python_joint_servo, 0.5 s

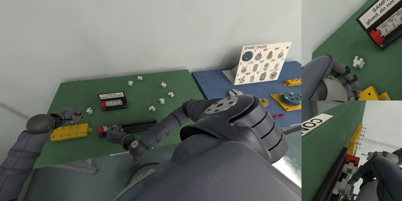R joints 28 32 -89 118 -39 -71 16, 423 -45 51, 80 -35 -49, 42 91 3, 14, tips 15 25 124, 15 65 126, 7 44 67, -10 41 59, -22 40 54. L joints 39 29 -50 99 33 -68 20, 569 93 91, 3 3 -100, -87 49 -2, 0, tips 15 -38 124, 24 -54 125, 6 -52 126, -10 -41 60, -22 -40 55. Torso joints 768. Base. Head -39 54. Camera 107 -46 650, 46 -37 -81, -63 -78 0
right.servo_j([0.491, 0.556, -1.557, 2.057, -0.684, -1.242, 0.280])
right.gripper.move(0.014)
right.move_thumb(0.015, 0.025, 0.124)
right.move_index(0.015, 0.065, 0.126)
right.move_middle(0.007, 0.044, 0.067)
right.move_ring(-0.010, 0.041, 0.059)
right.move_little(-0.022, 0.040, 0.054)
left.servo_j([0.687, 0.509, -0.871, 1.729, 0.582, -1.187, 0.353])
left.gripper.move(0.000)
left.move_thumb(0.015, -0.038, 0.124)
left.move_index(0.024, -0.054, 0.125)
left.move_middle(0.006, -0.052, 0.126)
left.move_ring(-0.010, -0.041, 0.060)
left.move_little(-0.022, -0.040, 0.055)
torso.move(0.768)
base.move(0.000, 0.000, 0.000)
head.move(-0.678, 0.936)

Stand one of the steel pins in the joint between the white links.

right.servo_j([0.639, 0.715, -1.615, 2.109, -0.425, -0.896, 0.223])
right.gripper.move(0.025)
right.move_thumb(0.016, 0.020, 0.124)
right.move_index(0.015, 0.075, 0.125)
right.move_middle(0.007, 0.044, 0.074)
right.move_ring(-0.010, 0.041, 0.063)
right.move_little(-0.022, 0.040, 0.057)
left.servo_j([0.686, 0.510, -0.871, 1.729, 0.582, -1.185, 0.352])
left.gripper.move(0.001)
left.move_thumb(0.016, -0.043, 0.123)
left.move_index(0.023, -0.050, 0.124)
left.move_middle(0.006, -0.050, 0.125)
left.move_little(-0.020, -0.040, 0.055)
head.move(-0.675, 0.936)
